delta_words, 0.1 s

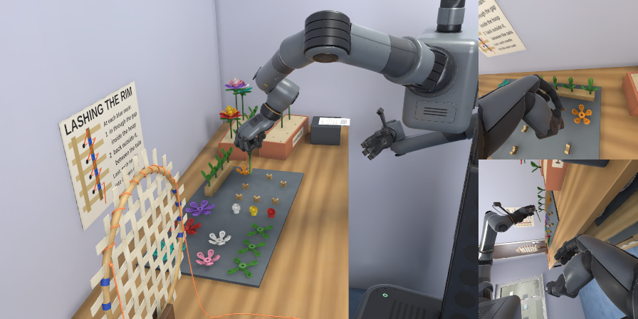R 440 550 1335, -9 -44 -89, -83 53 -18, 50, tips 17 13 124, 27 79 125, 6 80 125, -16 80 121. L 6 523 1227, -3 96 27, 92 -8 37, 0, tips 17 -38 107, 24 -50 109, 6 -45 64, -13 -42 57. Base. Camera 1491, -2 41 91, 100 5 0

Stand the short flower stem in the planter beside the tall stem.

R right 0 open 1t500499500i500500500m500500500r500500500 L right 10 up 42 away 31 tipaway 8 ccw 10 tipleft 1 open 1t502493497i499507495m500500500r500500500 B500500500
